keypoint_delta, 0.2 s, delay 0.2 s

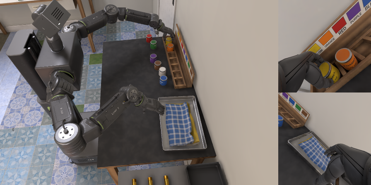R 24 847 542, 5 100 0, 100 -5 8, 72, tips 13 -3 104, 17 82 105, 3 82 105, -11 82 102, -23 82 89. L 172 943 1226, 8 100 1, -99 8 -8, 39, tips 13 -13 104, 18 -66 105, 3 -64 105, -10 -58 102, -23 -60 92. Base. Camera 998, -4 79 62, 100 5 0

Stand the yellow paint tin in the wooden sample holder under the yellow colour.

R500500500496500500505499500t500499500i500501500m500500500r500500500l500500500 L500507500514498501485501499t502481496i499512498m501507498r500500500l500500500 B500500500
